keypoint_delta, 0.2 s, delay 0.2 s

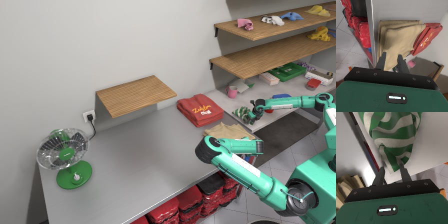R 673 1092 1291, -1 97 24, 93 -8 35, 43. L 468 1002 939, -11 72 69, -39 -67 63, 33. Base. Camera 1974, 0 61 79, 100 -1 0

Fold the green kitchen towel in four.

R499511503500499501500499501 L500500500 B500500500
